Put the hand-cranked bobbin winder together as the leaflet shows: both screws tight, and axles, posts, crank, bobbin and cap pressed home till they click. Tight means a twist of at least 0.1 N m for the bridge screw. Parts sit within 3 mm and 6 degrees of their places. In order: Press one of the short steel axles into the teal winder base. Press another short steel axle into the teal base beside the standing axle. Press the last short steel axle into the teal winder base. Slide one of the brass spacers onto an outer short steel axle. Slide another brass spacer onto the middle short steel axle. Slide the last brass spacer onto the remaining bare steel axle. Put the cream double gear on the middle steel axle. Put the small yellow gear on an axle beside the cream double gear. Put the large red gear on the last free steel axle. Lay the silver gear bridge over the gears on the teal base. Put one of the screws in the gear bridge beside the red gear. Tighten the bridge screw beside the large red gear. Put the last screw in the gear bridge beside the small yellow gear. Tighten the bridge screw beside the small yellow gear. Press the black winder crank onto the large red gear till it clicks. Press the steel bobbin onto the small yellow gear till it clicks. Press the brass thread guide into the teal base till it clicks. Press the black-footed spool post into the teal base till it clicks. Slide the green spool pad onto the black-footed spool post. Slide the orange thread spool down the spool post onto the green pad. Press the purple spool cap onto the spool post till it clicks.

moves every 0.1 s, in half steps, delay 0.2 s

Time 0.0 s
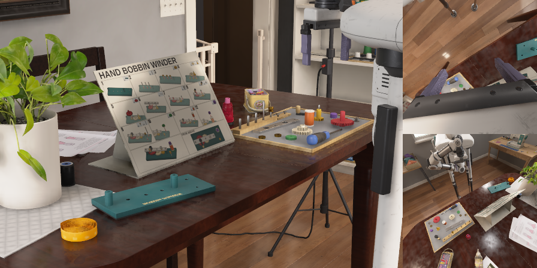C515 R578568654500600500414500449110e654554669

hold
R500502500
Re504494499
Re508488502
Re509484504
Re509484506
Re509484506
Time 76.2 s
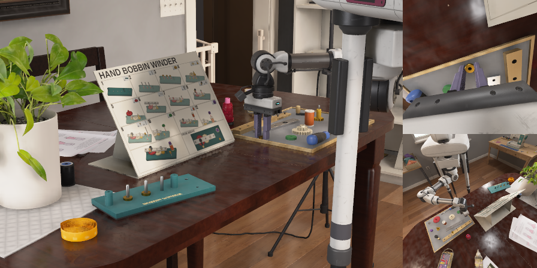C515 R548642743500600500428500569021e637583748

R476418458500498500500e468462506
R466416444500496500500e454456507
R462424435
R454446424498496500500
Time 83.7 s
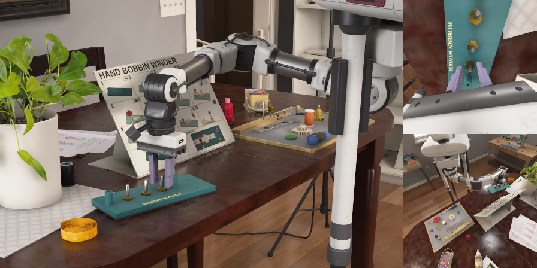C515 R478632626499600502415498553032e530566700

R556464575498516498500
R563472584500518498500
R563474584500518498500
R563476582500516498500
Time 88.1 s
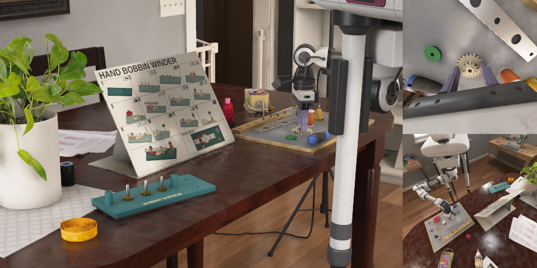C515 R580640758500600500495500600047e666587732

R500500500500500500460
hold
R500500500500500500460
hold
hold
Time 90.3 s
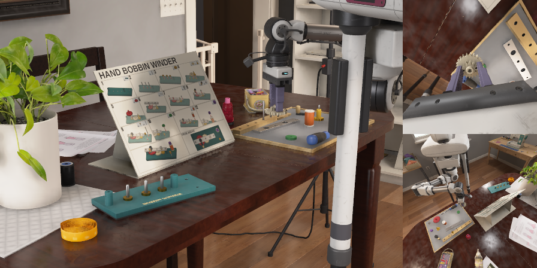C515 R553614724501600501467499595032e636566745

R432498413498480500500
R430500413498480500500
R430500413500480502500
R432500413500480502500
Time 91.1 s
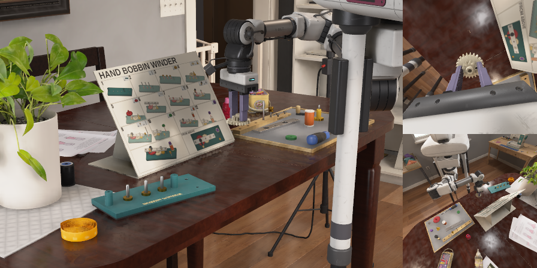C515 R523613686501600501441500581032e586558744

R430498413500478502500
R430500413500478502500
R432502413500480500500
R431508415500480500500
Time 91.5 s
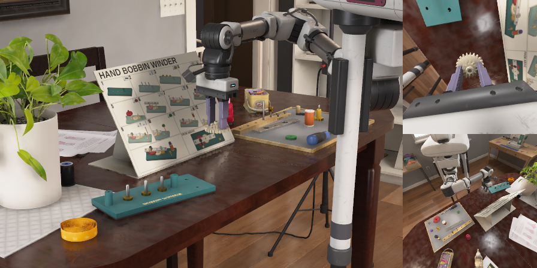C515 R508613667500600501429499570032e563556733

R431514415500480502500
R433520415500480502500
R433522415500480502500
R431524417500480502500
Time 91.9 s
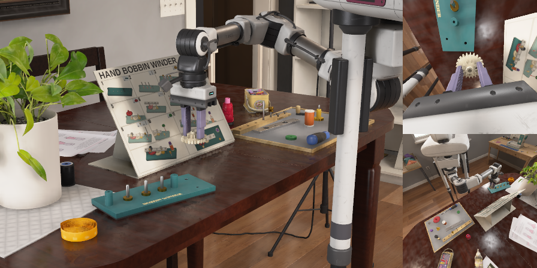C515 R493615648500600501419500559032e544558718

R433524417500480502500
R435522420500482502500
R440520425500482502500
R451516441500486502500
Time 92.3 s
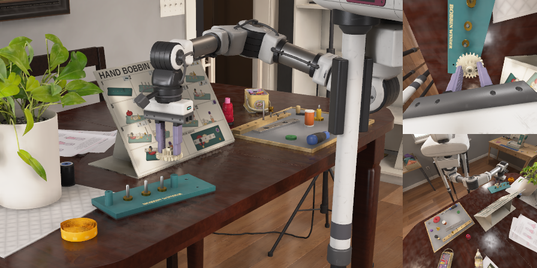C515 R478620630500600501411499546032e530563699

R465510460500490502500
R481506482
hold
hold
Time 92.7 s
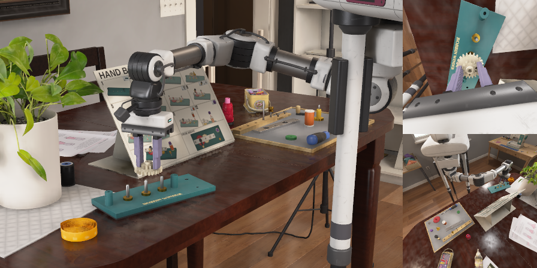C515 R470623619499600501407499538032e525565689

hold
R500500500
R500504500
R500510500
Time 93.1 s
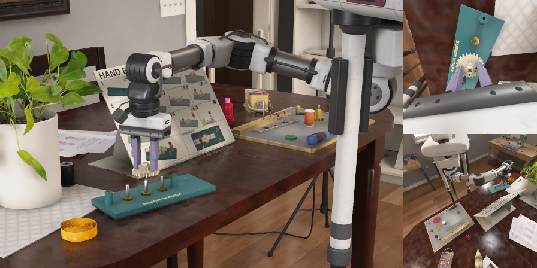C515 R469623618499600501407498537032e525566688

R500512500
R500512500500498500500
R500510500
R500510500
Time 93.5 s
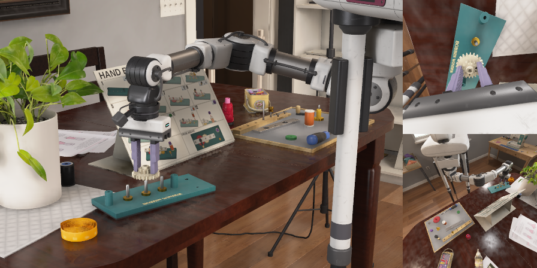C515 R469626618499600501407499537032e525567688

R500512500
R500512500
R500512502
R500512502
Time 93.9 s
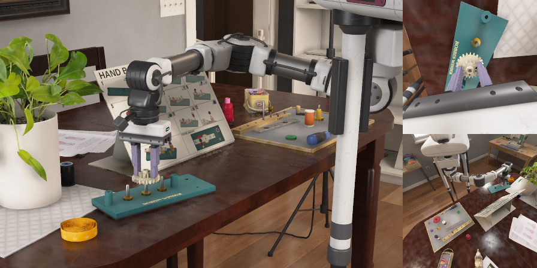C515 R469628618499600501407499537032e525568689

R500512500
R500510500
R500510500
R500512500
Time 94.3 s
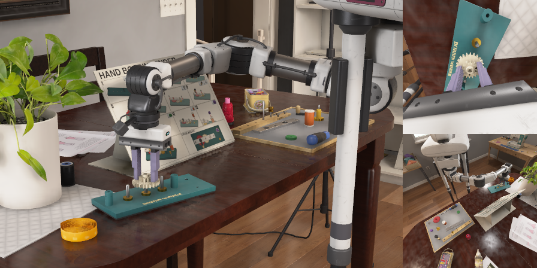C515 R469631618499600501407499537032e524569689

R500512500
R500510500
R500510500
R500512500
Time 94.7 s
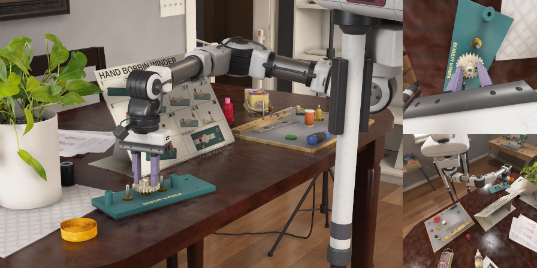C515 R469633618499600501407498537032e524570689

R500512500
R500512500
R500510500
R500508500
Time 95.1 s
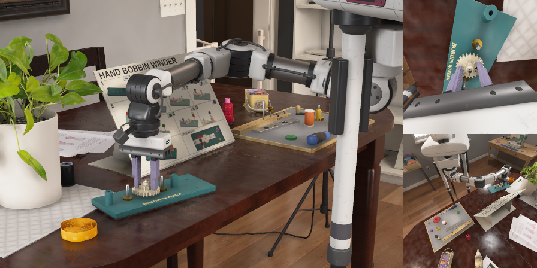C515 R469636618499600501407499537032e524572689

hold
R500500500
hold
hold
hold
hold
hold
R500502500500500500511
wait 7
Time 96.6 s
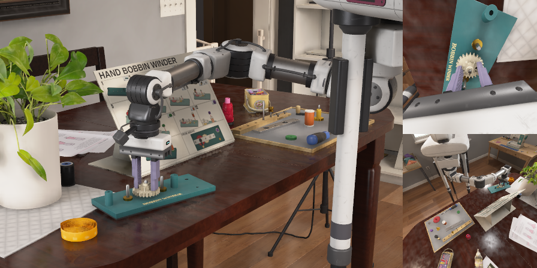C515 R469636618499600501407498537032e524572689

hold
hold
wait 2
R502472502
R507448507500502500486
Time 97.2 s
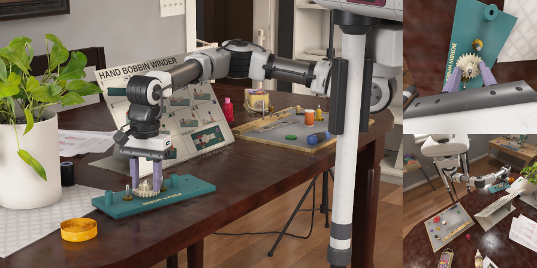C515 R469636618499600501407498537043e524572689

R524442533500510500500
R545452562500518500500
R557466581500522498500
R564474586500524498500
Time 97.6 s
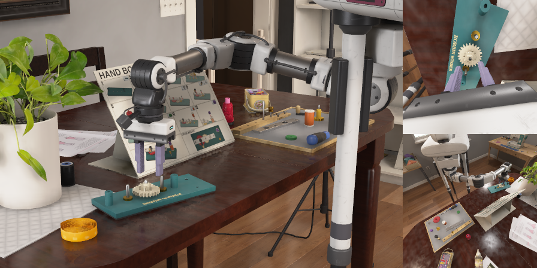C515 R474625625499600501410498543029e528565697

R566478589500524498500
R565480591500524498500
R565480591500524498500
R567480591500526498500
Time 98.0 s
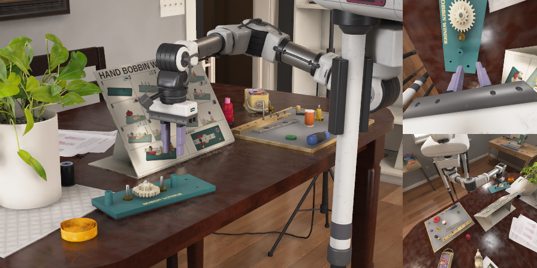C515 R488620644499600502419498558029e542560716

R567482591500526500500
R567488591498526500500
R567496591498524498500
R567500591500524498500
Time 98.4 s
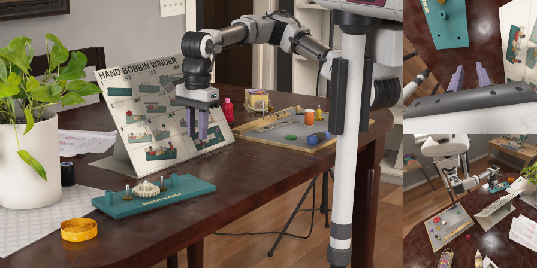C515 R502616663499600501431498573029e561556732

R565500591500526498500
R565500591500526498500
R567500591500524498500
R567500591500524500500
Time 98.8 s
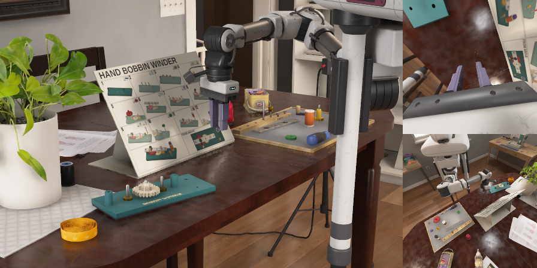C515 R516616683500600501446499584029e583556743

R565500591500526500500
R565500591500526498500e613518515
R567500591500524498500
R565500591500524498500
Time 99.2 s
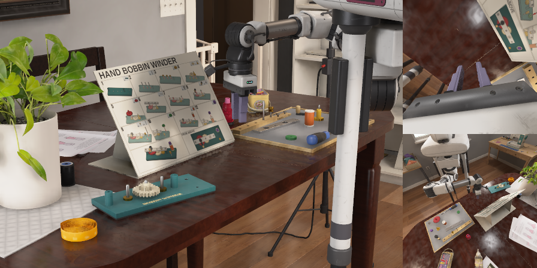C515 R531616703500600501463499593029e609558748

R565500591500524498500
R565502591500526500500
R567504591500526500500
R567506591500524500500
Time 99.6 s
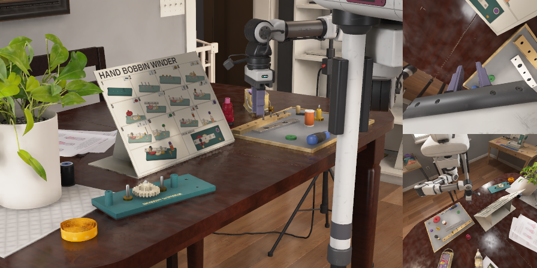C515 R545616722500600500480500598029e632562746

R565506591500524498500
R565506591502526498500
R565506591502526500500
R565506591500524500500
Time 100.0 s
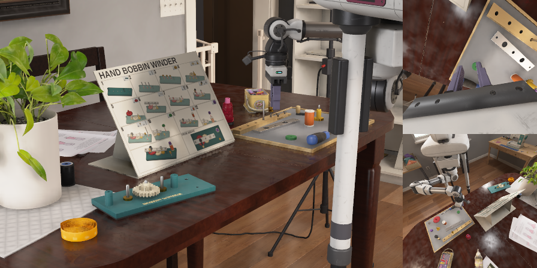C515 R560617742500600500499500600029e649566740

R567506591500524500500
R567506591500524498500
R565506591500526498500
R566508589502526500500
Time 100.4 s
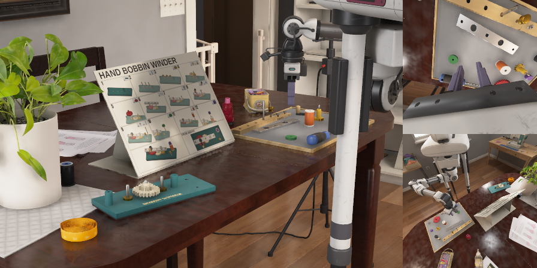C515 R574619761500600500518500598029e660568734

R566508589502524500500
R565506591500524500500
R562506588500524500500
R557506581502522500500
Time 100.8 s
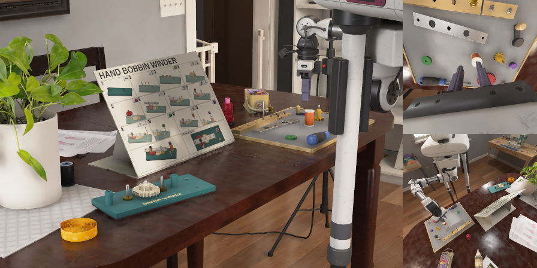C515 R589620781500600499536501593029e664570732

R546504564502518498500
R532502545502512498500
R516500524
R505500507500502500500
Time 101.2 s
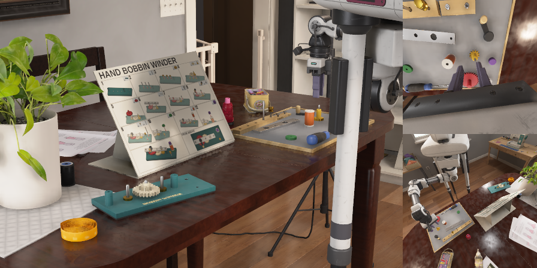C515 R599621795500600500548500588029e663571732

hold
hold
R498518500
R498536500
